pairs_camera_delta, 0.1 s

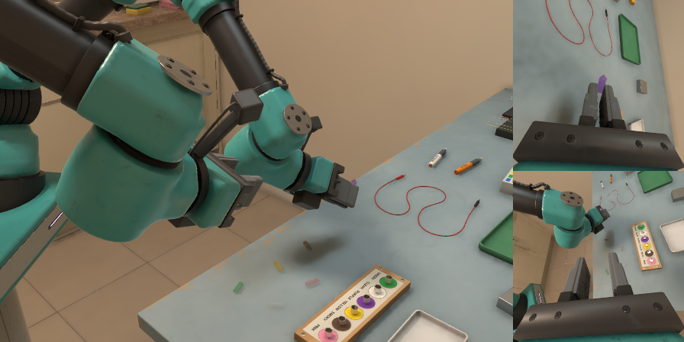R -24 12 603, 49 2 87, 72 55 -42, 30. L 155 42 896, 83 38 41, 48 -11 -87, 8. Camera 559, 0 -88 -48

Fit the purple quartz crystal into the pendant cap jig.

R: position x=+33 y=-7 z=+28 rotation rx=-2.1 ry=-11.0 rz=+0.0 | L: position x=-3 y=+1 z=-10 rotation rx=+6.8 ry=+10.6 rz=+2.7 grip=-2
